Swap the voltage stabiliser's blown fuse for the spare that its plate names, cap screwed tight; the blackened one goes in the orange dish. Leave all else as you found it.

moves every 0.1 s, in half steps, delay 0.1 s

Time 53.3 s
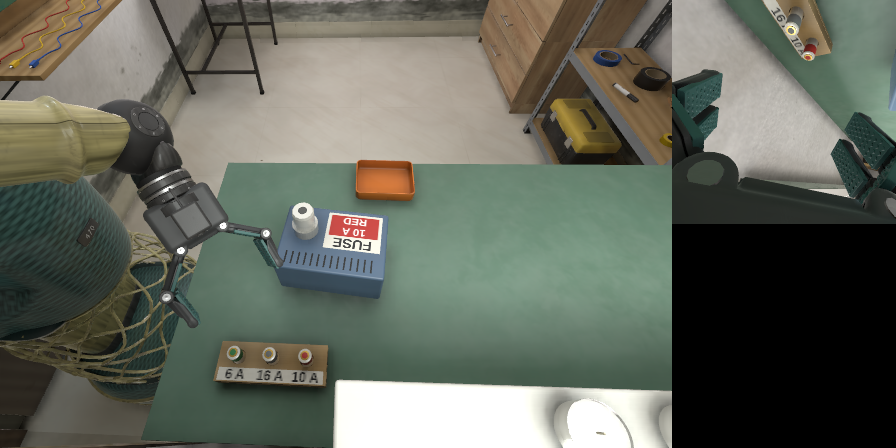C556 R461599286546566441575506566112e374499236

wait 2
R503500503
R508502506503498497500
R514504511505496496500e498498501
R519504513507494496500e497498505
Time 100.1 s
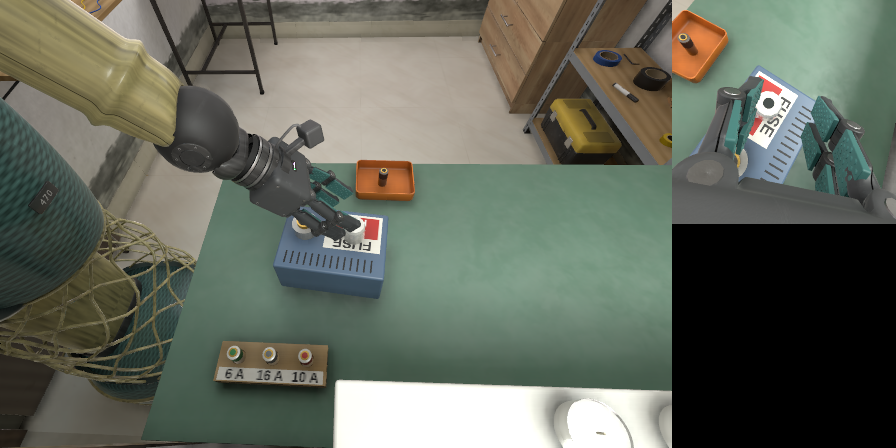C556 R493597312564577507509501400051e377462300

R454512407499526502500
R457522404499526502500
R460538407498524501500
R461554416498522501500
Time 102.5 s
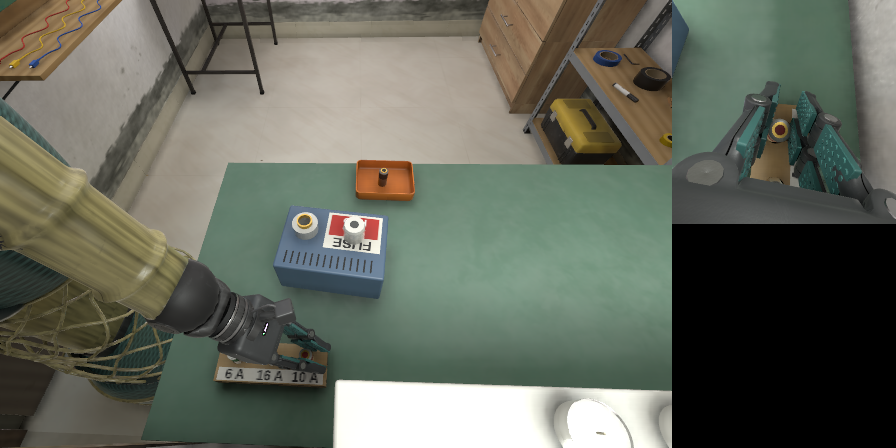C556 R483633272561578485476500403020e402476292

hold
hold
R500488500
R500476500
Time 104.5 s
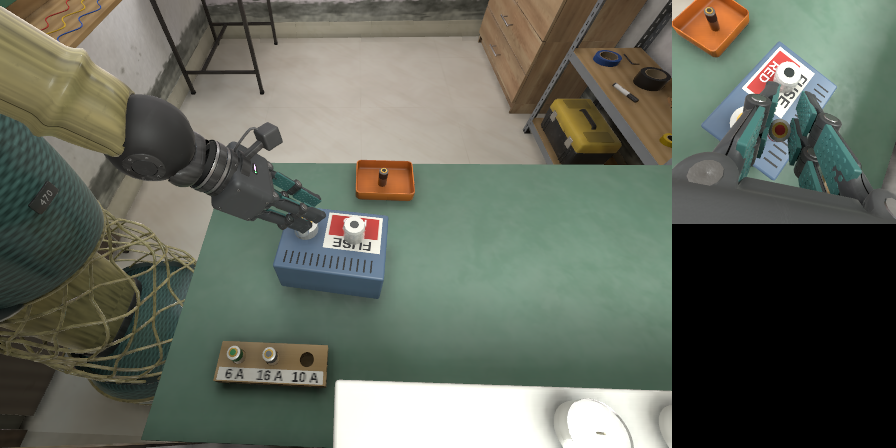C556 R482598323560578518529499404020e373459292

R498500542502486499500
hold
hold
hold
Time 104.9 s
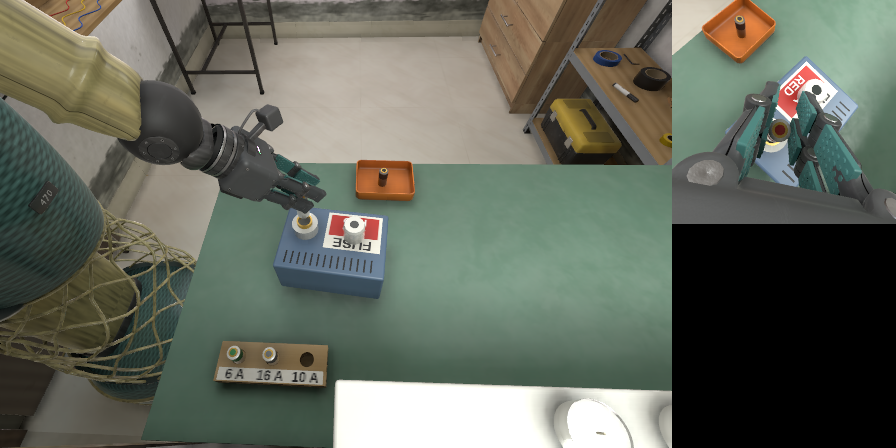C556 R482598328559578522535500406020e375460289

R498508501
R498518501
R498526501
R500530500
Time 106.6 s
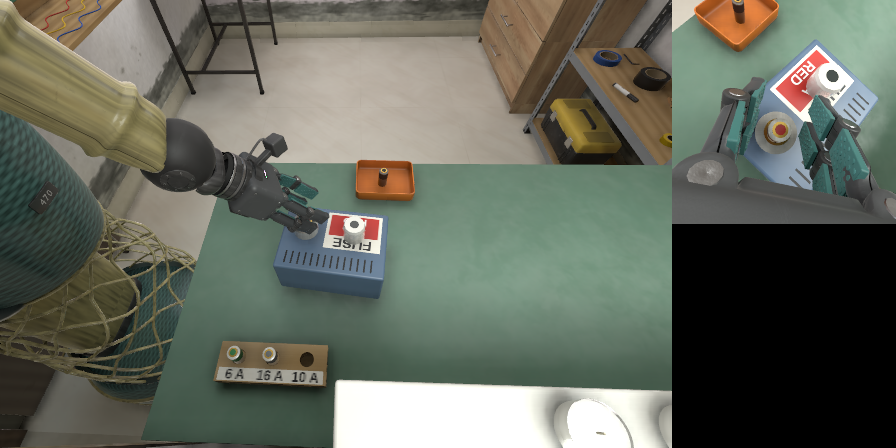C556 R482609328559578522535500406046e384464291

R500452500499500502504
R508446498496498509500
R520456496492498517510
R532478495488498524500
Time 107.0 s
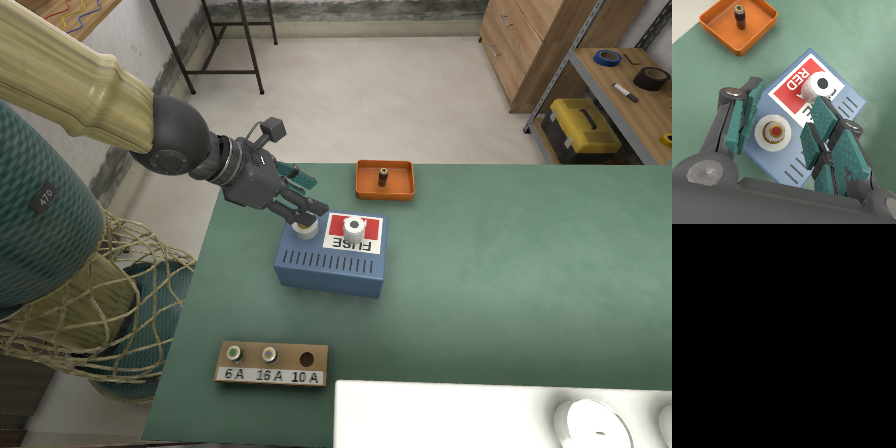C556 R483600328555581521536500407054e377461289

R536492496488496529505
R536500494486496531500
R536502489486496531505
R535502492488496529500
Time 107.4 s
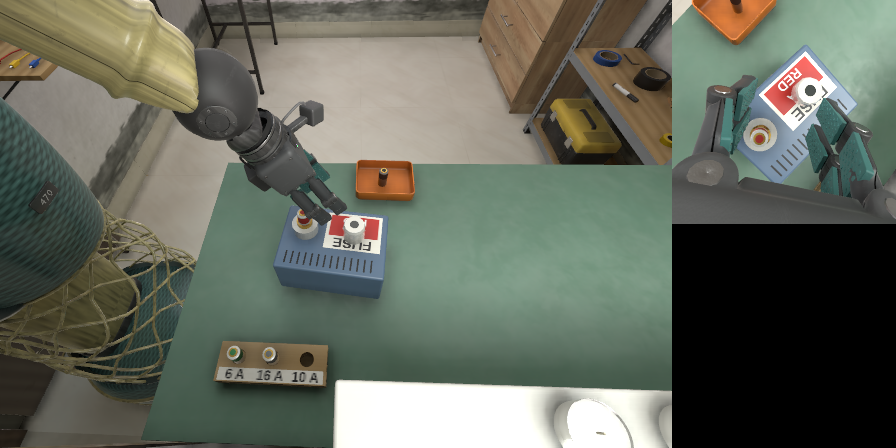C556 R490598326535593514538499408065e385465291

R534504494488496529500
R534510494486496529503
R536516494486496529500
R532520495489496526500
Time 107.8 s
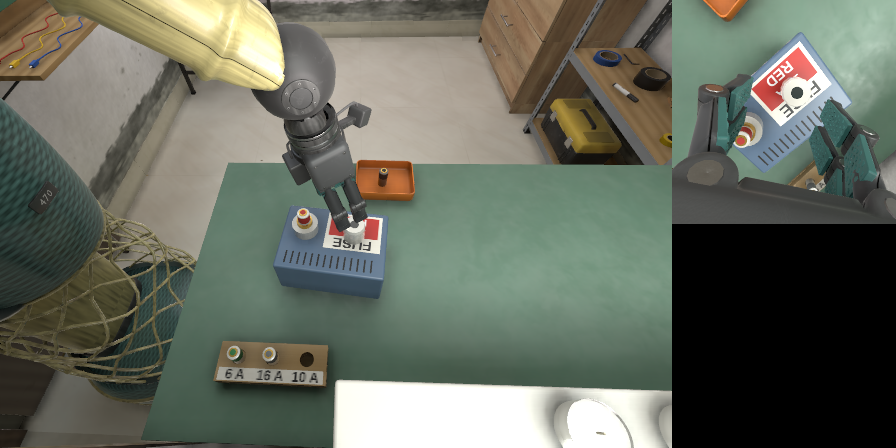C556 R498599325513599505541500409070e398473295

R526522495492498521500
R513514496495500512500
R502504499497500503500
R498498501
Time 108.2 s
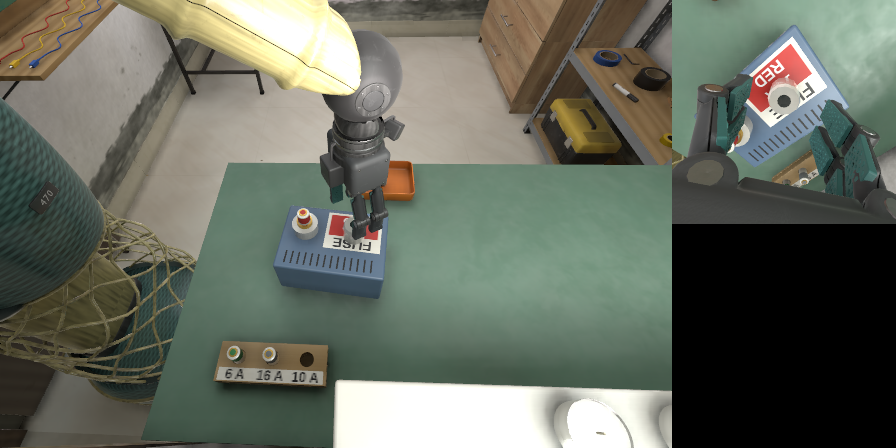C556 R503603323499600500543501410070e405479297

hold
R500504500500500500494
R500520500
R498538501500500500489
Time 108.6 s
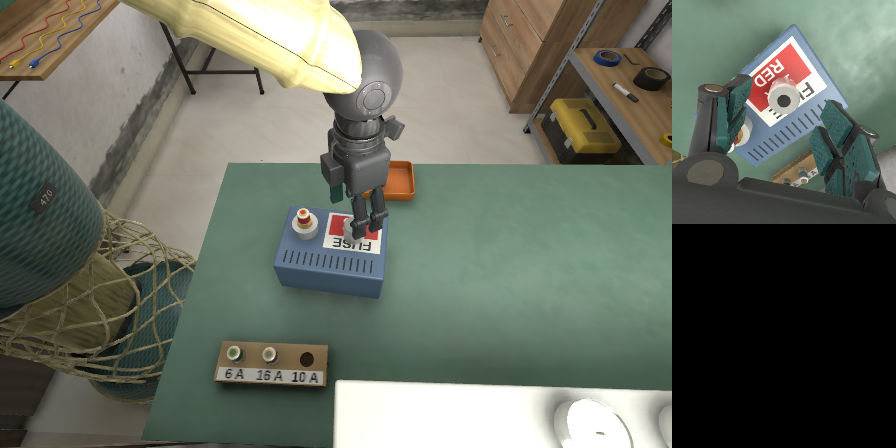C556 R502604324499600500543500410064e406480297

R500554500
R500558500
R500538500
R498518501
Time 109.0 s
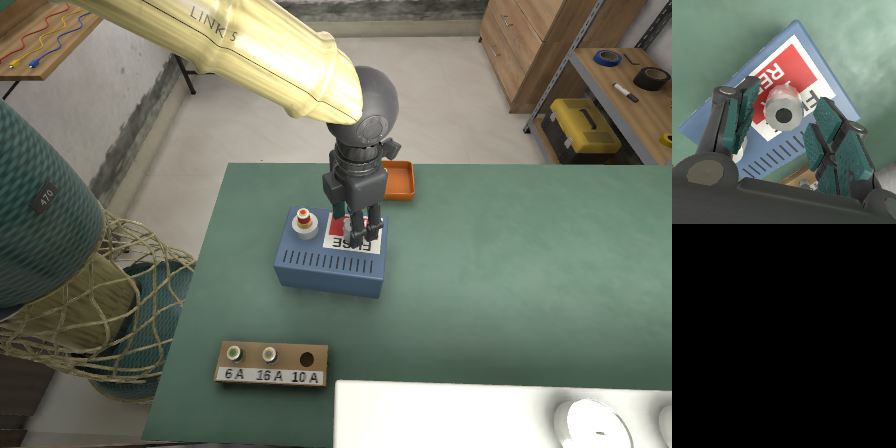C556 R502615323499600500543500410056e411484298

R498504501
hold
hold
R500500500500500500460
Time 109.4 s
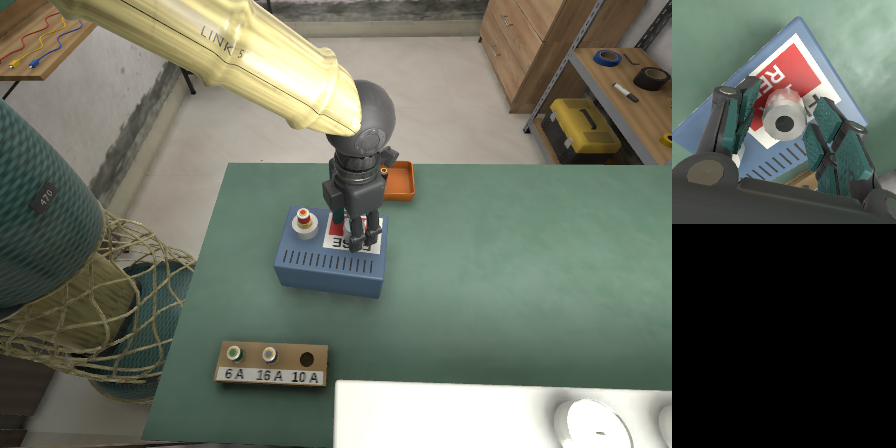C556 R502616323499600500543500410056e411484298

R500500500500500500460
R500502500500500500460
R500500500500500500460
R501500502500500500490
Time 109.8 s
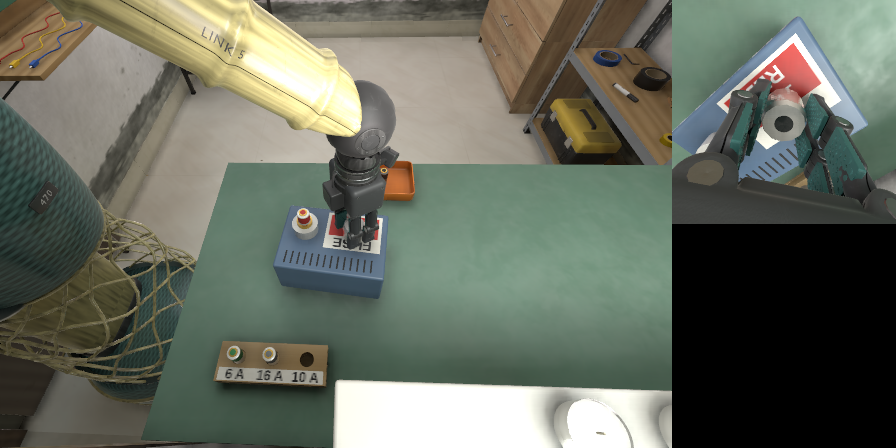C556 R502617324499600500543500410036e411484298

R501500502500500500490
R498500501499500498490
hold
R500500500500500500500
hold
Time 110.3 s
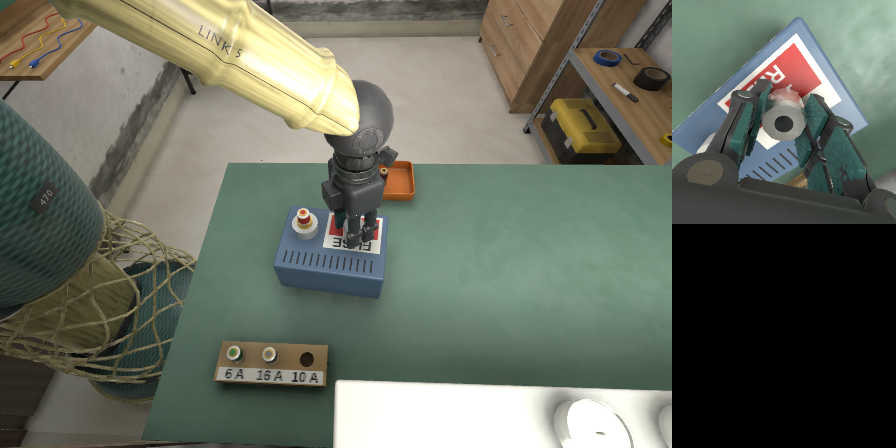C556 R502617324500600500543500410036e411484299

hold
hold
hold
R498476501500488500500
R498448501500476500500
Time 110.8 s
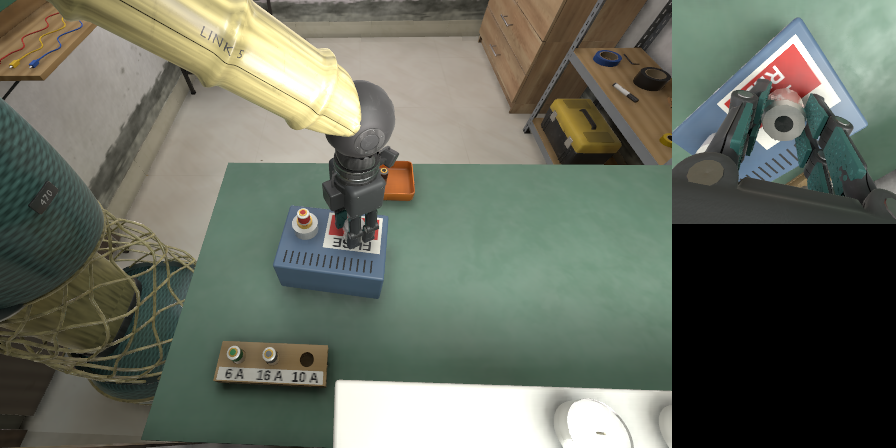C556 R502616324500600500544500410036e410483297

R496430501500470500500
R494430500500466500500
R488442501500464500500
R476460505501466502500
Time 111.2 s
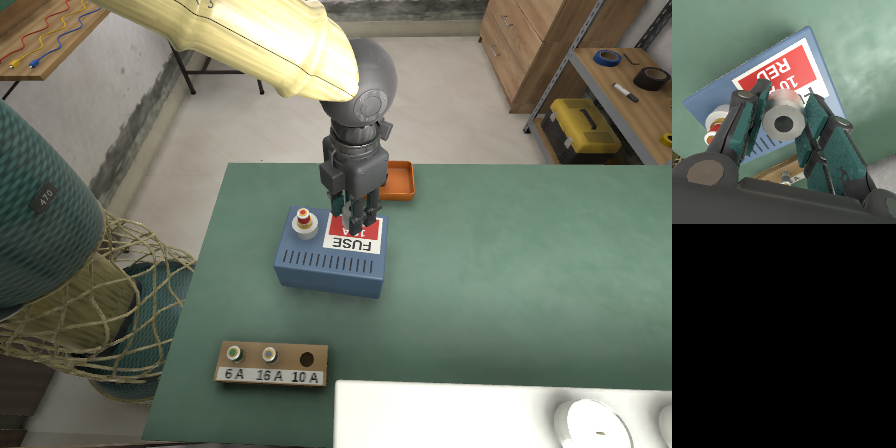C556 R501602324500600500564500423036e404478290

R467474508500466500500
R460484507500464500500
R453492510500464500500
R450498508499466502500
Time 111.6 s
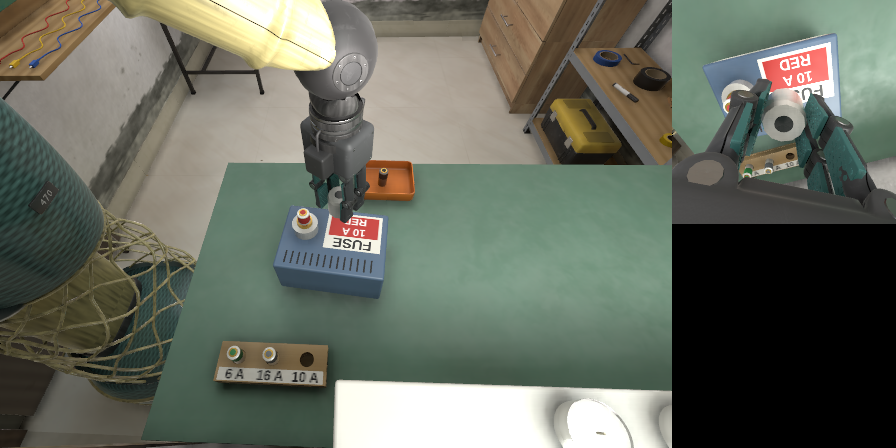C556 R494597325501600500583500444036e399473284

R450504508499464502500
R454506507500464500500
R460508507500470500500
R468510505501474502500
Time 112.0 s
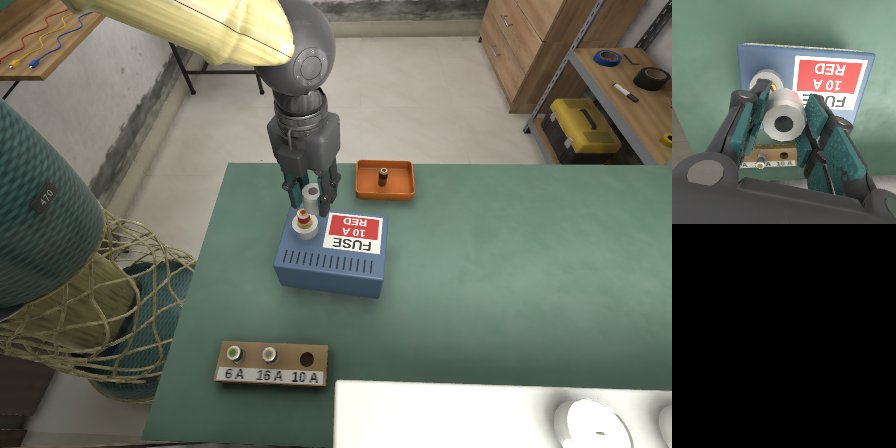C556 R483598327500600500595500468036e395471279

R483506505501484502500
hold
hold
R498512501
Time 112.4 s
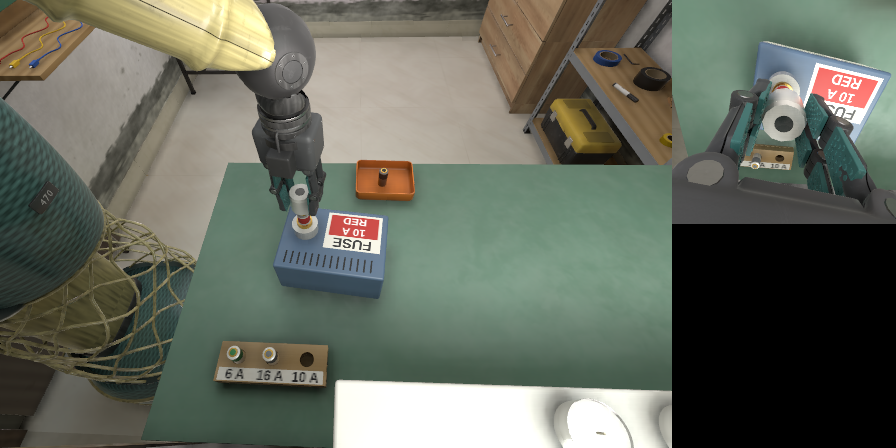C556 R480599328500600500597500477036e395471277

R498524499
R499530498
R500530500
R500530500
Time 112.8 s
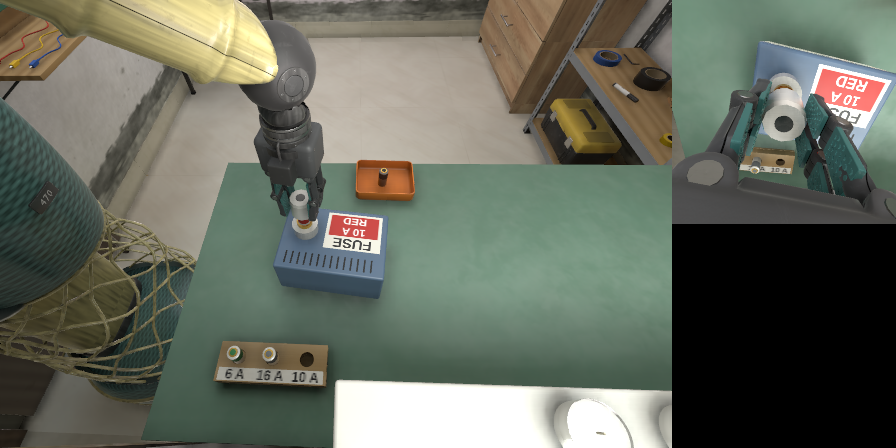C556 R480604328499600500597501477036e398473279

R500528500
R500520500
R499512502499508498500
R501504502499544498500
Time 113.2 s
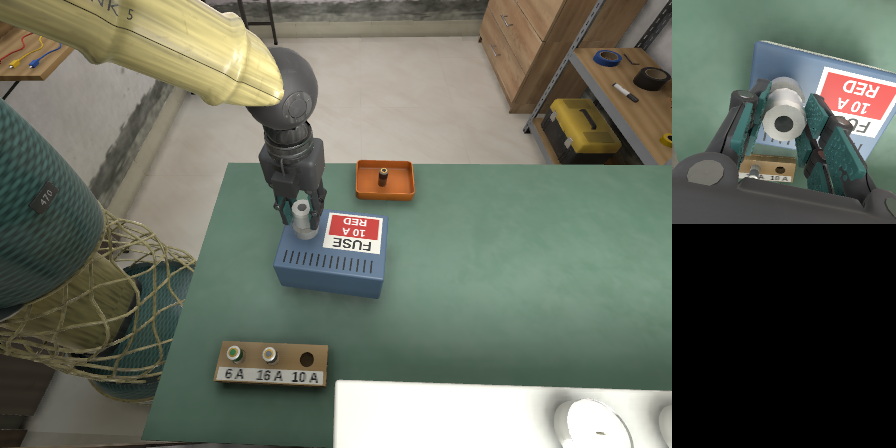C556 R479609328499600500597501476036e400474280

R501506502499580498500
R501506502499598498500
R501506502499602498500
R501506502499602498500
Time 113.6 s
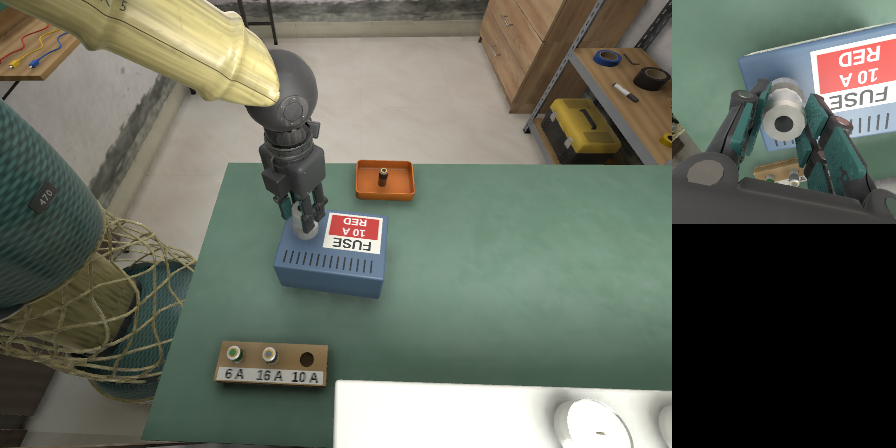C556 R479609328499600500566501425036e395471296

R501506502500602500500
R501504502500596500500
R501504502499592498500e482504568
R501504502500590500500e494504529
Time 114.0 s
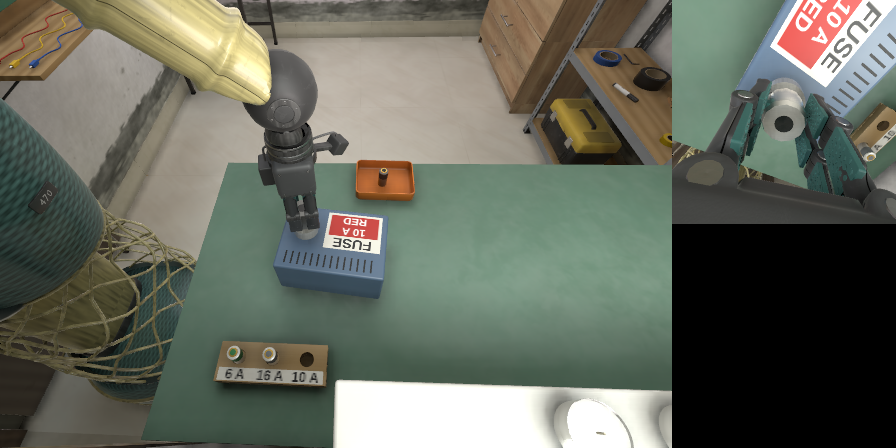C556 R479609327500600500498500400036e390471312

R501504502500588500500e500502508
R501504502500588500500e499502504
R501504502500590500500e503500497
R501504502500590500500e503500497
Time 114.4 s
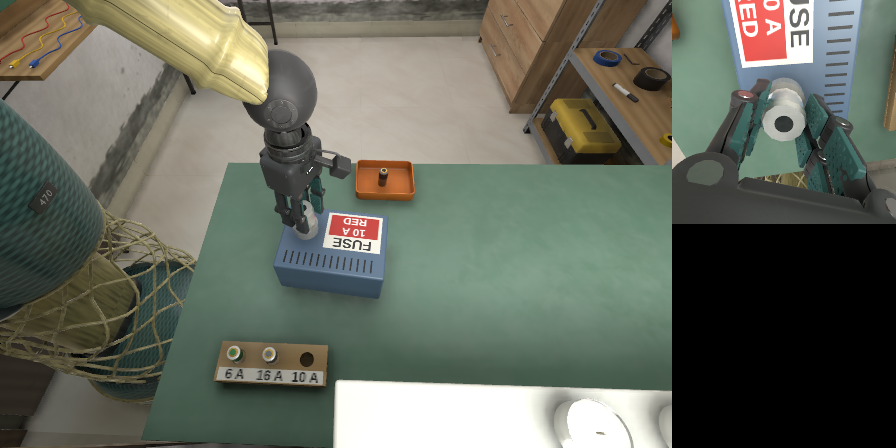C556 R479609327500600500436500423036e390472313

R501504502500588500500e501502504
R501504502500588500500e498502507
R501504502500588500500e501500498
R501502502500590500500e503500495
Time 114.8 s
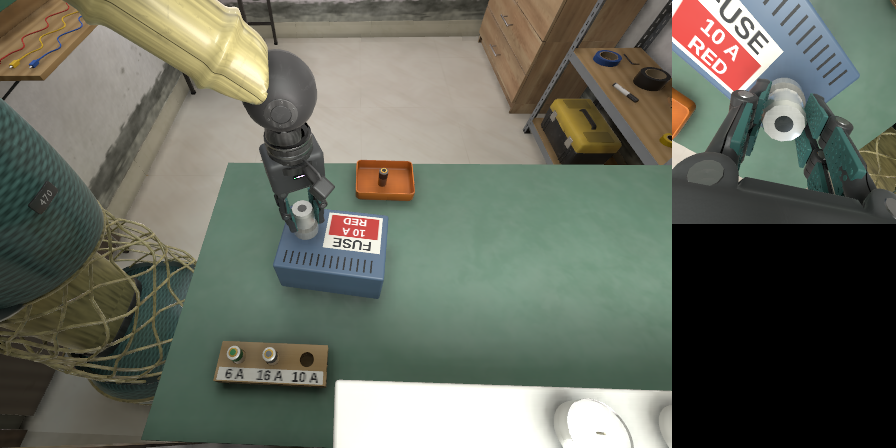C556 R479609327500600500402500480036e390472313

R501502502500590500500e501502504
R501502502500588500500e498502509
R501502502502578499500e501500502
R501502502502544499500e501500498
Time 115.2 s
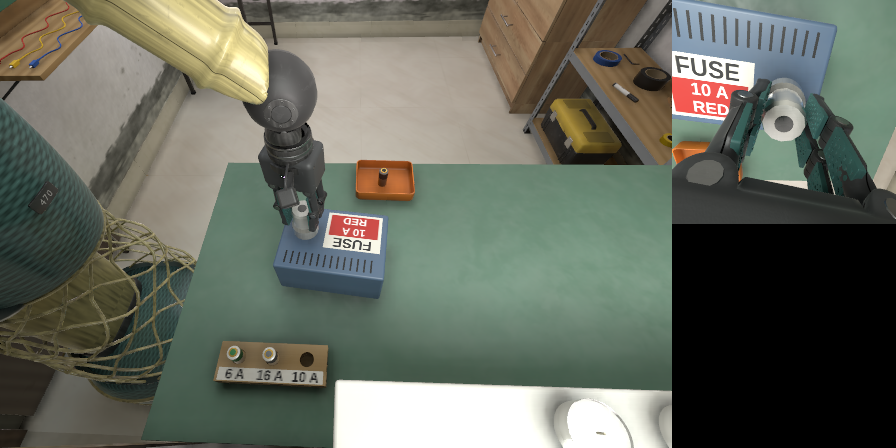C556 R479609327500600500411500545036e390472314

R501502502500514500500
hold
hold
R501502502500498500517e506498484
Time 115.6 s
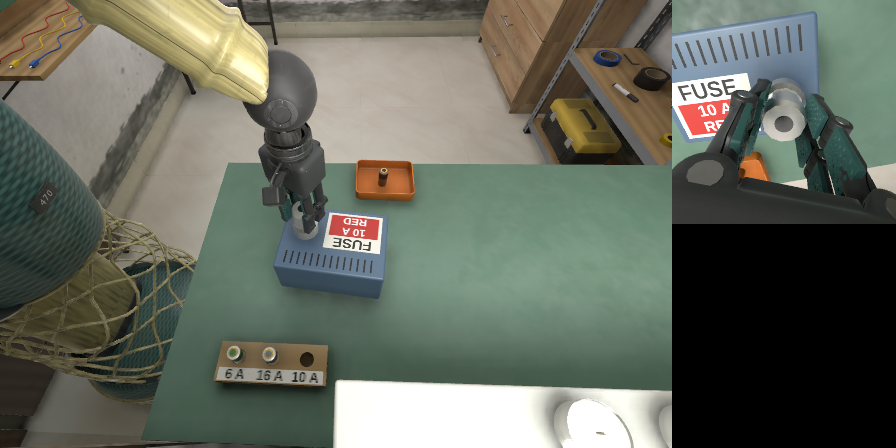C556 R479609327500600500417500555036e390472314

R501502502500490500500e510496464
R501502502500464500500e518496441
R500500500500436500500
R499498498500418500500
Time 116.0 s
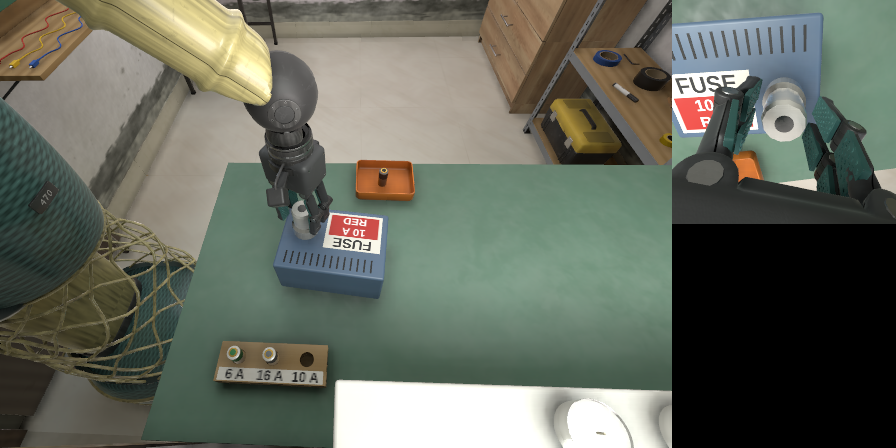C556 R480610328500600500408500538054e393471303

R500500500500410500500e524506418
R501500502500404500500
R500498500500402500500
R500498500500402500500
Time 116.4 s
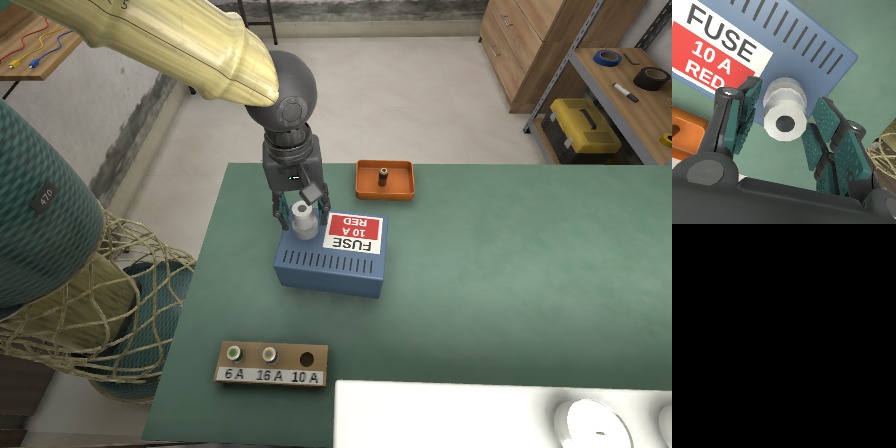C556 R480610328500600500405500469054e398473286

R500498500500402500500e529524414
R500500500500424500460
R501500498500462500460
R499500502501514502460
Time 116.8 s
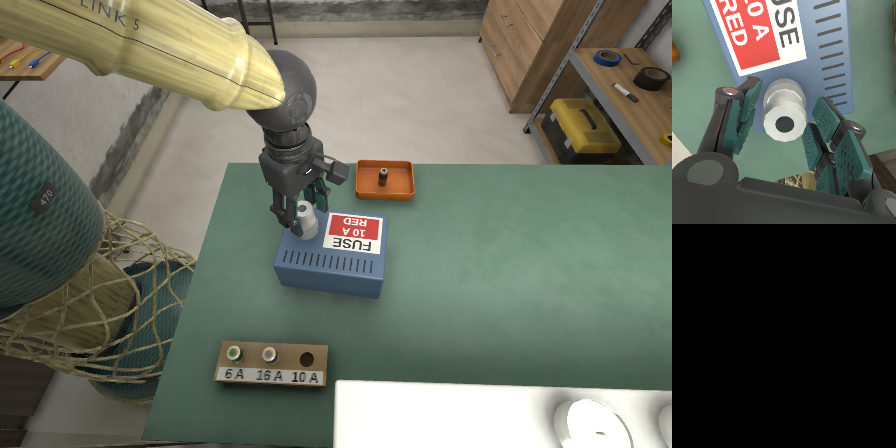C556 R480610327500600500442500419046e403477272

R497500503501566502462e485484548
R497500503500596500500
R497500505500604500500e472480588
R497502505500606500500
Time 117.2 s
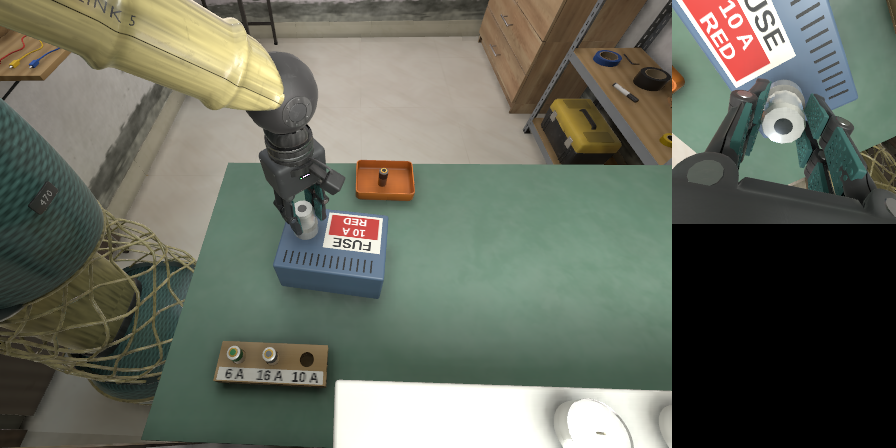C556 R480610327500600500415500448037e399474282

R499502504500606500500
R499502504500608500500e475494591
R500502506500608500500
R502502506500584500500
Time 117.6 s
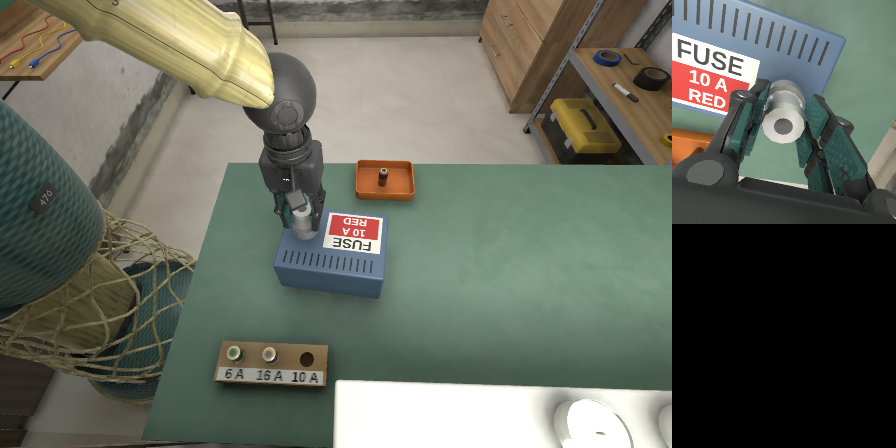C556 R479610327500600500406500535037e392471306

R502502506500544500500
R504500505500514500516
R504500505500500500500
R504502505500476500500
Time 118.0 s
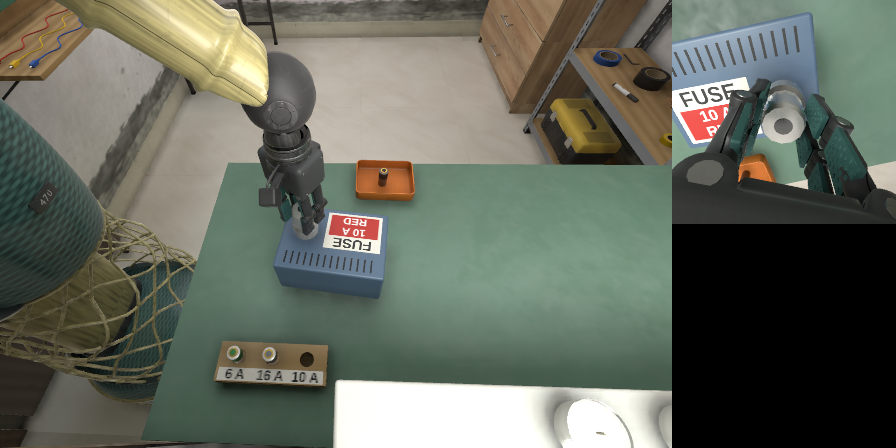C556 R479610327500600500420500559044e391472311

R500500500500438500500e517498439
R499498496500412500500
R499500498500402500500
R501500502500402500500e528508412
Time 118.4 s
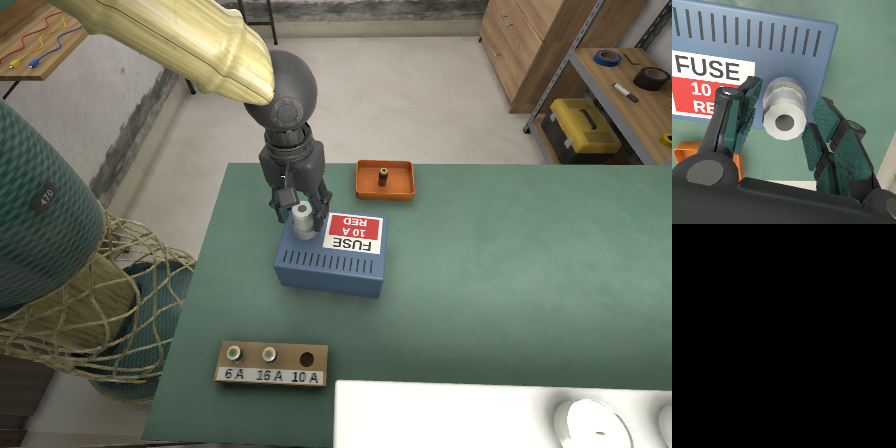C556 R480610327500600500401500512053e395472296

R501498502500402500500
R499500498501402502500
R500500500500402500500e528524417
R501500502500424500460
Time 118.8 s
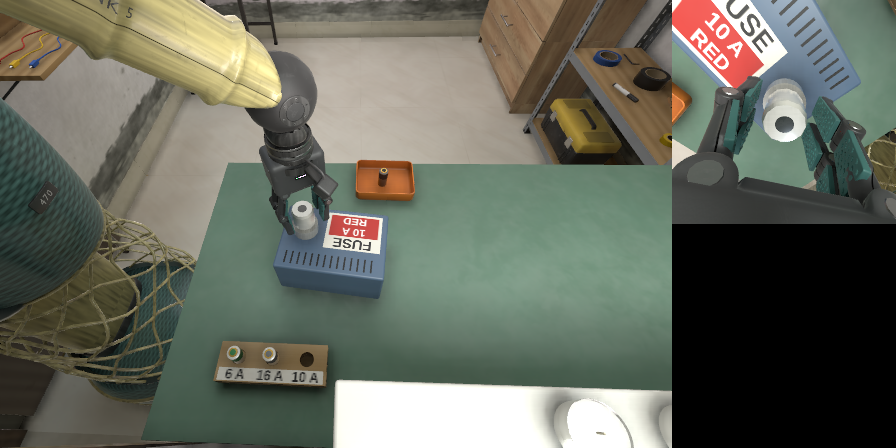C556 R480610327500600500420500441053e401475277

R500500500500462500460
R499500502500514500460
R499500502500566500460
R499500502500596500490e476478574
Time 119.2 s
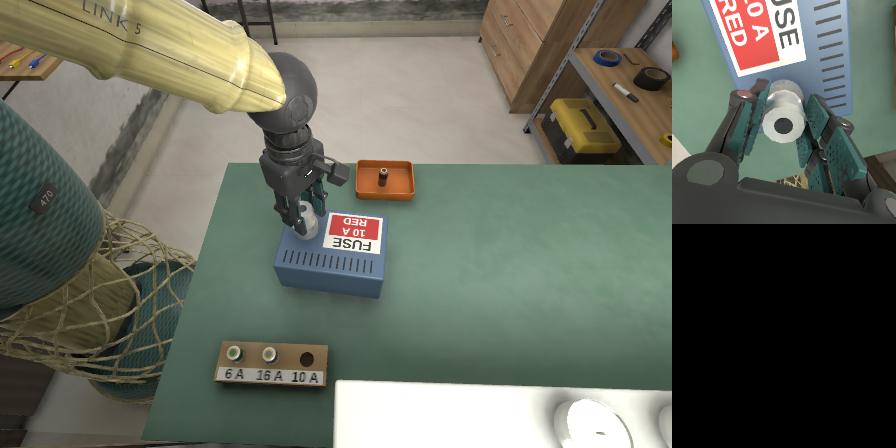C556 R480610327500600500428500431037e400475279

R499500502500606500490
R499500504500608500490
R499500504500606500500e473490591
R499500504500606500500
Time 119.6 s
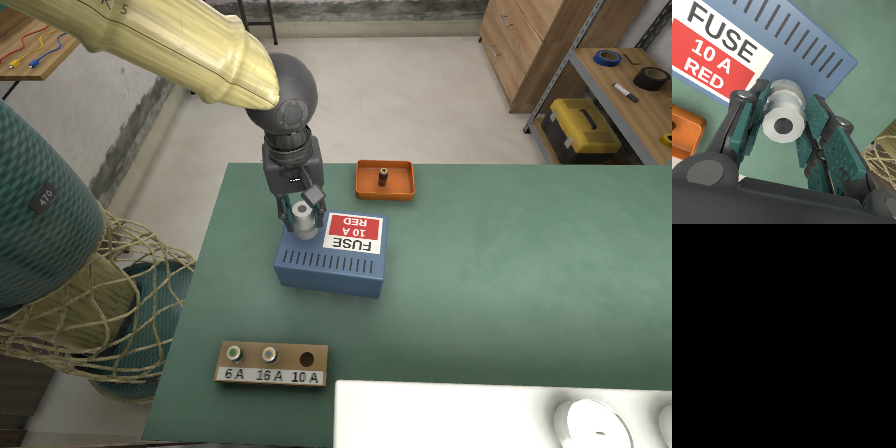C556 R479610327500600500400500503037e395471297

R501502504500606500500
R501500504500582500500e482504572
R503500503500538500500
R503500503500510500500
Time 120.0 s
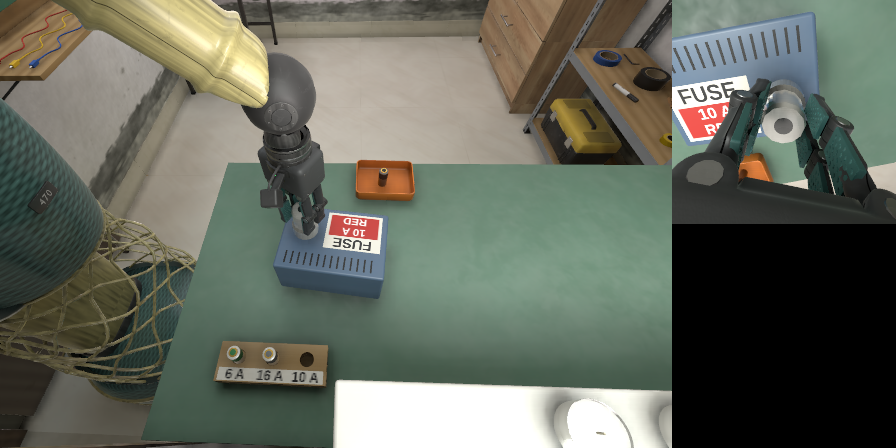C556 R479610327500600500423500564037e391471312

hold
hold
R504500505500498500516
R504500505500490500500
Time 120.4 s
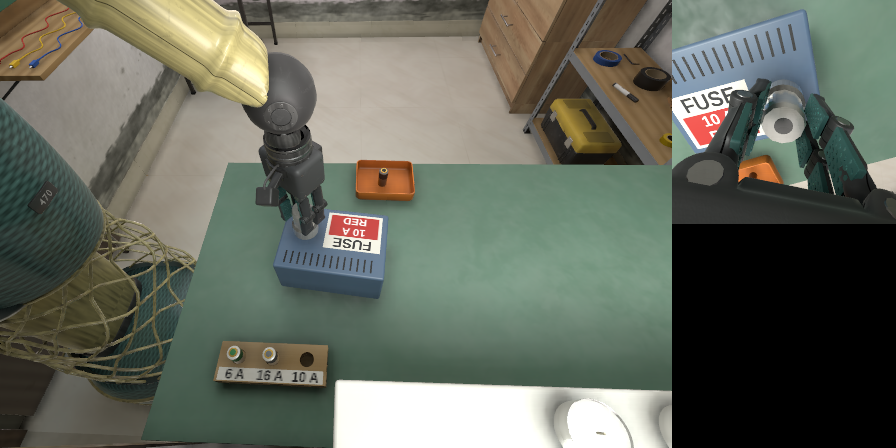C556 R479610327500600500424500565037e391472312

R503500503500456500500
R500500500500420500500e520498425
R499500496500404500500
R499500498500402500500
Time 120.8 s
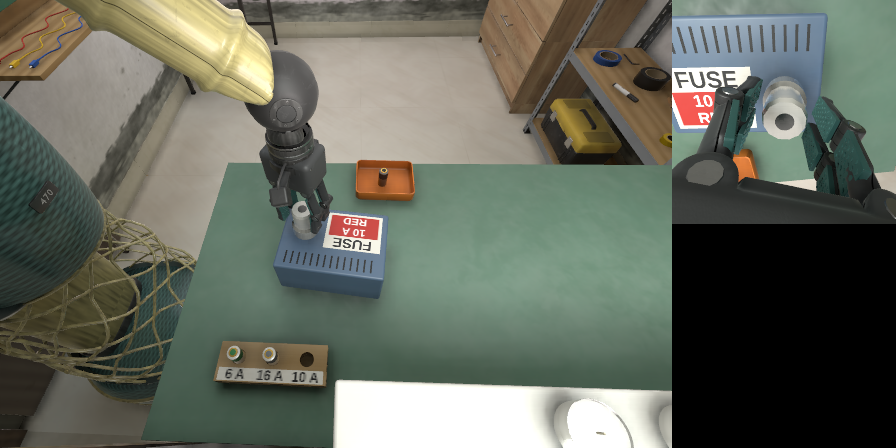C556 R480610328500600500404500528053e394472300

R501500502500400500500e527508413
R499498502500402500500
R499500498500402500500
R500500500500410500460e527522421
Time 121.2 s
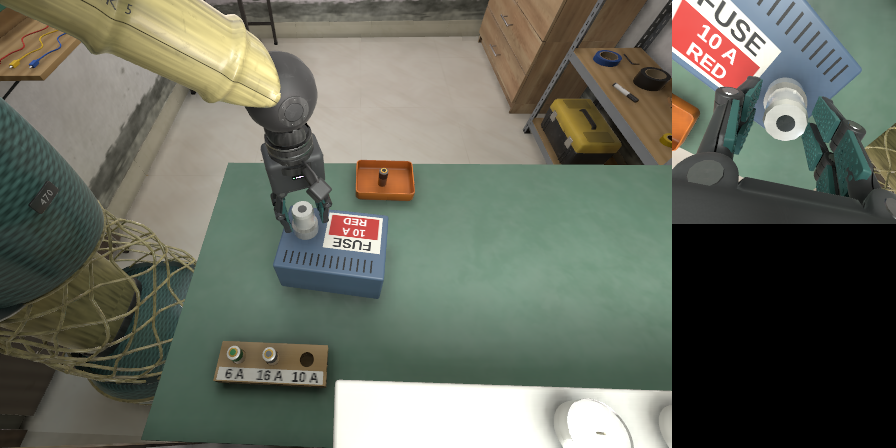C556 R480610328500600500411500454053e400474282

R501500502500442500460
R500500500500486500460
R501500502500540500490
R501500502500584500490
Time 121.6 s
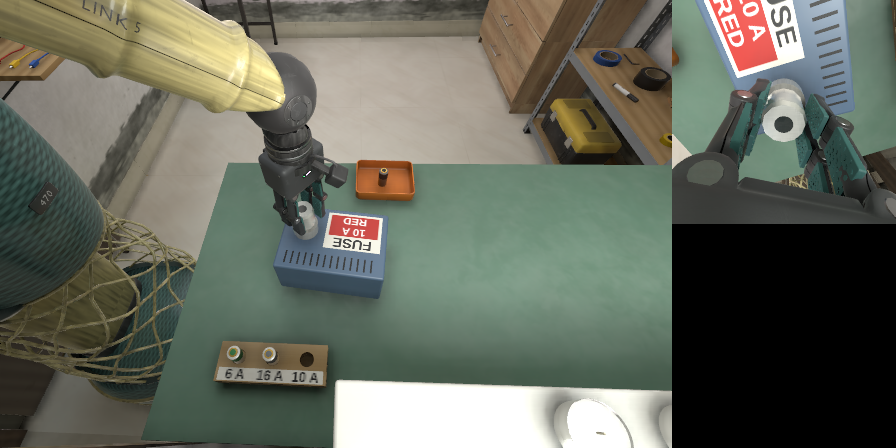C556 R479610327500600500429500430037e401475278

R501500502500602500490e474480581
R501500502500606500500
R501502502500606500500
R501502502500606500500e474494589
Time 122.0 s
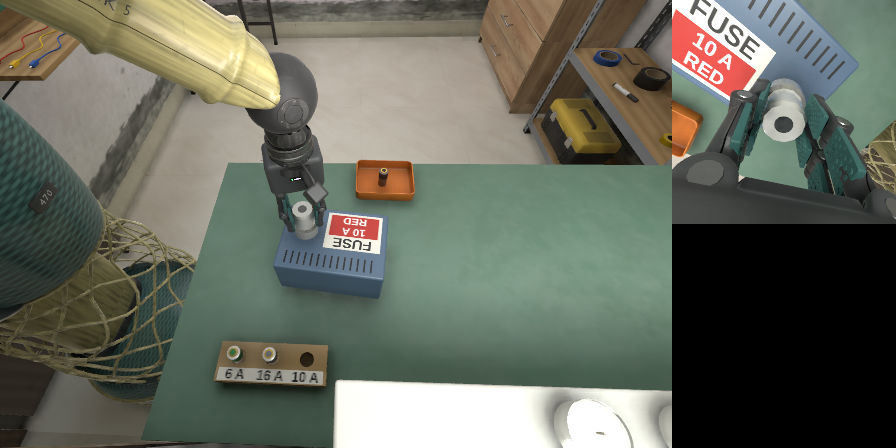C556 R479610327499600500400499498037e395472297

R501502502500606500500
R501502502500598500500
R501502502500562500500
R501500502500524500517
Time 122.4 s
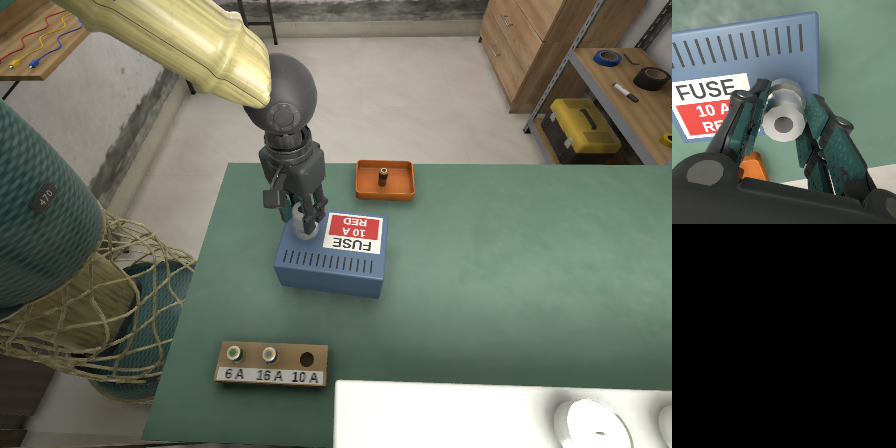C556 R479610327500600500425500566037e391472313

R501500502500504500500
R501500502500492500500e504500491
R500500500500456500500e512498457
R499500498500420500500
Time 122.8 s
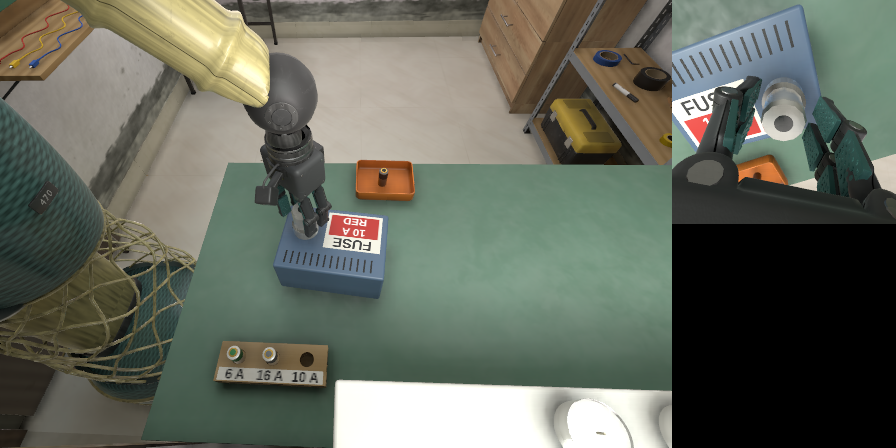C556 R479610328500600500423500564054e392472310

R501500498500404500500e524500418
R501500502500400500500
R501500502500402500500e527508415
R500498500499402498500
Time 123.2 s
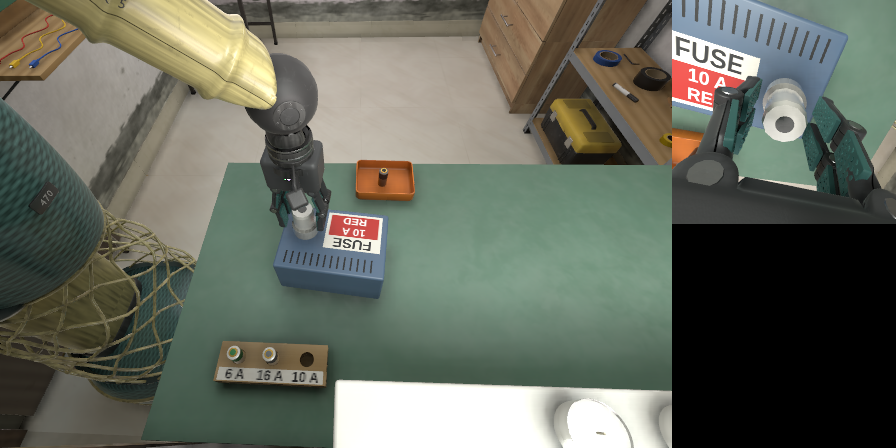C556 R480610328500600500400500496054e397472292

R500500500500402500500e528516417
R498500501500410500460
R500500500500444500460
R500500500500486500460
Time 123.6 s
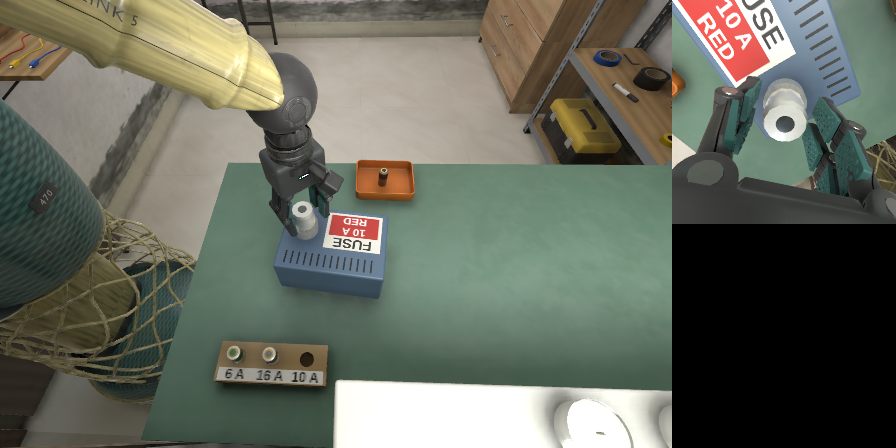C556 R480610327500600500426500433044e401475277

R501500502500540500462e491492528
R499500502500584500500
R499500502500604500500e472482583
R501500504500606500500
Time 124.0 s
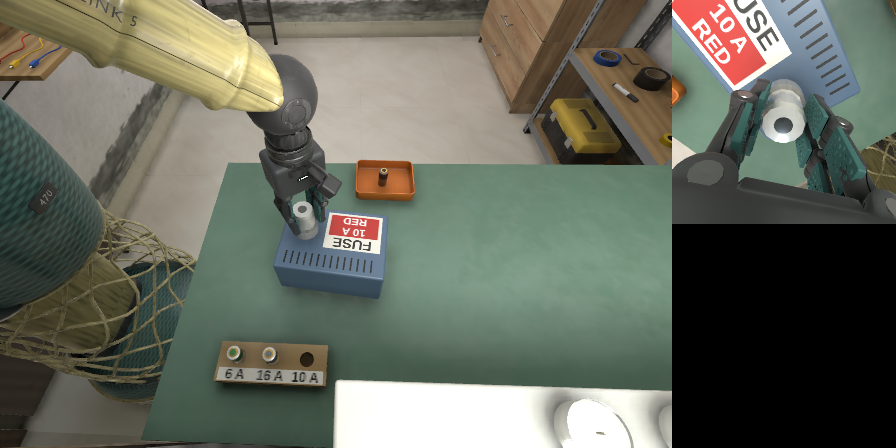C556 R479610327500600500406500466037e398473288

R501500502500606500500
R501500502500604500500e474494589
R501500504500600500500
R501500504500594500500e482504572
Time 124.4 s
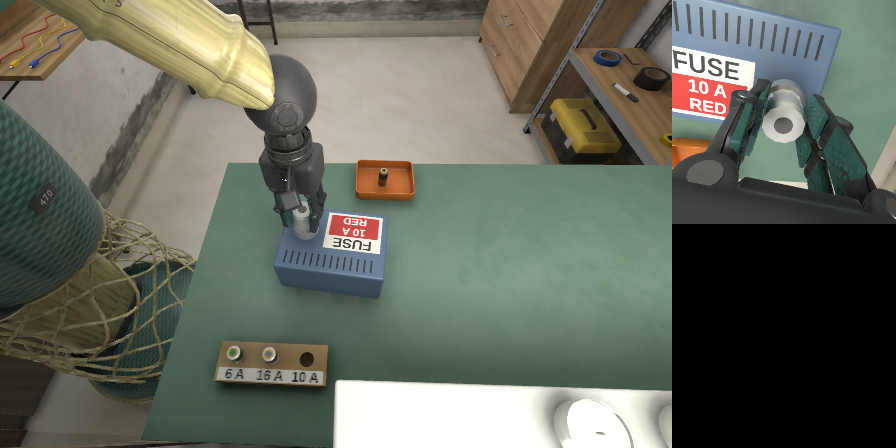C556 R479610327500600500410500543037e392471308

R503500503500564500500e490504536
R502500501500526500500
hold
hold
